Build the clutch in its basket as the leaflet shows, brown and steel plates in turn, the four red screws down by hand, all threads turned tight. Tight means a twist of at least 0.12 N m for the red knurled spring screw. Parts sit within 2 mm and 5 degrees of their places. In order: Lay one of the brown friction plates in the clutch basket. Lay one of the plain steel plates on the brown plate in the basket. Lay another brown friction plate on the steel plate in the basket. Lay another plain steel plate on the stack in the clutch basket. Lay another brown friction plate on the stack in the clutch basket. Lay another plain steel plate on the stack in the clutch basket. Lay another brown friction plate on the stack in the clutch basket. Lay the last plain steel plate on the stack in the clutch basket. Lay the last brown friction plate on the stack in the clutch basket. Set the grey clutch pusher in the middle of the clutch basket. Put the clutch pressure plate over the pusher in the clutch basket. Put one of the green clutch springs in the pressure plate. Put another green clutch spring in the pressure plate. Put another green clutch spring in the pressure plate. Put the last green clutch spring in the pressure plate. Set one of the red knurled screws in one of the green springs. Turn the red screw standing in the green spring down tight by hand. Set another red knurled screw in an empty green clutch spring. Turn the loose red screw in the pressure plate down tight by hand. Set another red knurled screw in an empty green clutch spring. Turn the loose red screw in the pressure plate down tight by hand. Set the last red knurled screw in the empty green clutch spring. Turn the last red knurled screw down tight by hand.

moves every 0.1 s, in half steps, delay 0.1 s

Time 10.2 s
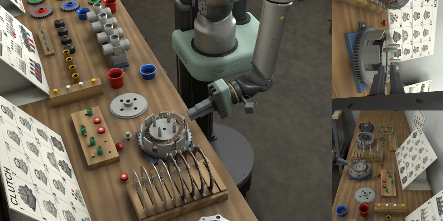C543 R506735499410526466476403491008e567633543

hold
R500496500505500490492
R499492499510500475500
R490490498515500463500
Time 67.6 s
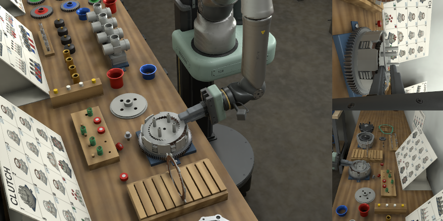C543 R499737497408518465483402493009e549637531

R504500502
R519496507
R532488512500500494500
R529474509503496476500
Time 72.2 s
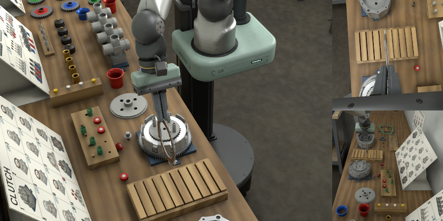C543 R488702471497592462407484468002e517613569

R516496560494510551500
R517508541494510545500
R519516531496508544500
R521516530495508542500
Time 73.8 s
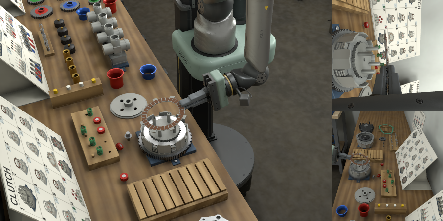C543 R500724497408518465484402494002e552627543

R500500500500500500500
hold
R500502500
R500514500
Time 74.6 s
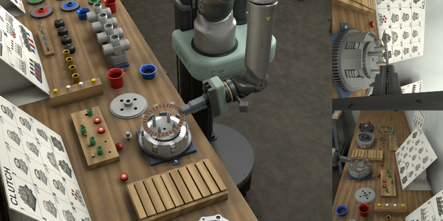C543 R500731497408518465484402494002e554632538

R500526500
R500522500
R500518500500500500510
R500512500500500500507
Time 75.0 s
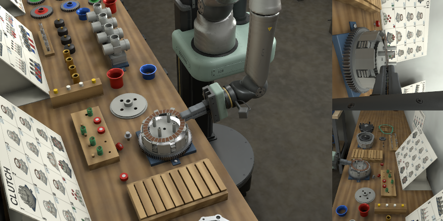C543 R500736497408518465484402494010e556636533

hold
hold
R501498501
R510498505
R519496507
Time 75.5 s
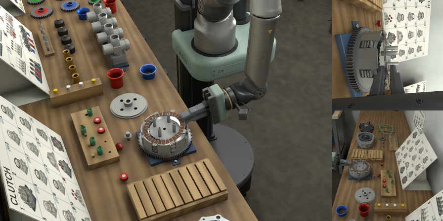C543 R501736498408518465484402494008e556637533

R526494509
R528492510
R517480507505500488500
R500464503512500471520
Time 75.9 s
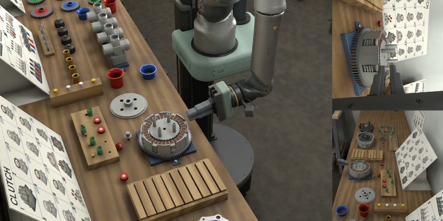C543 R506734499409522465480402492008e557632538

R467454499517500456500
R438454496520500447500
R408470496522500446500
R393490494522500446500
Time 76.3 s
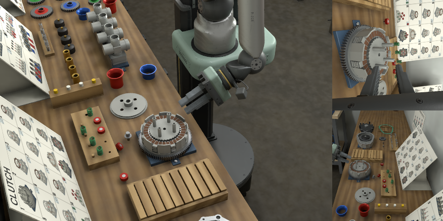C543 R493725499424558472446419479028e537614563

R400502493518500452500
R412504495514500458500
R422506494513498464500
R429520496515498463500
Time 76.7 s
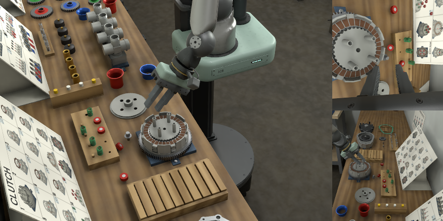C543 R475725498445581480424441472028e525612568

R441536496517498458500
R451548496518498454500
R463562498520500447500
R480564499517500450500
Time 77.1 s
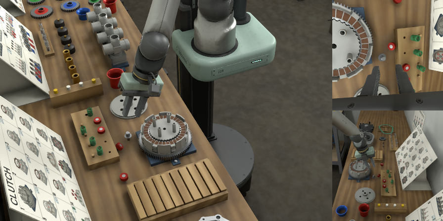C543 R461736497480598493408479466028e506619560

R494550500512498462500
R501530501508498476500
hold
hold
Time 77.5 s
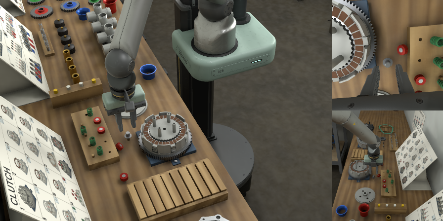C543 R460743497500600500407500464028e494625556

hold
hold
hold
R499514499
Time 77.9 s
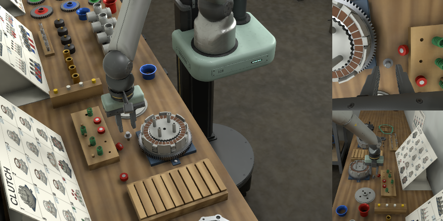C543 R460743497500600500407500464028e495625556

R499528499
R499532499
R500528500e482514492
R500518500e487508498
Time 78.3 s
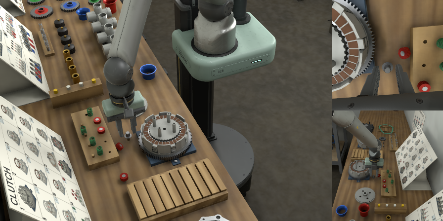C543 R460750497500600500407500464028e492628554

R499506501500502500472
hold
hold
hold
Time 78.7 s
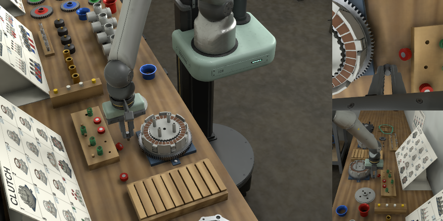C543 R460750497500600500406500465011e491628553

R500496500
R500480500
R501460499
R509434498
R521414497
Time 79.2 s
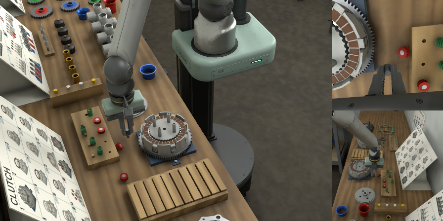C543 R460744497500600500406500465011e495625557

R547410493
R571420490
R593444487
R601474485
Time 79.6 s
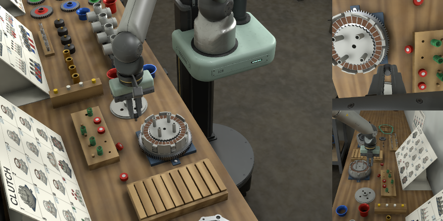C543 R473725495499600500406499465011e507617564

R577514488
R547544493
R521548497
R507536499
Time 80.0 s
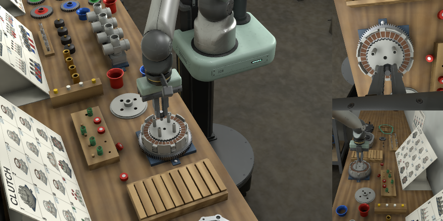C543 R488731493500600500406500465011e509617561

R499518501
R497506500
hold
R500500500
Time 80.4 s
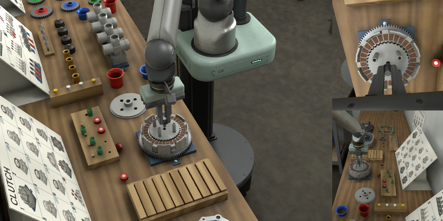C543 R488733493500600500406500465011e509618560

R500502500
R500510500
R499522499
R499528499
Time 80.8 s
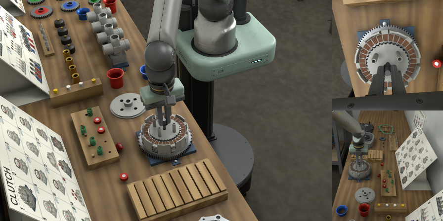C543 R488736492500600500406500465011e508619559

R499526499
R500516500
hold
hold
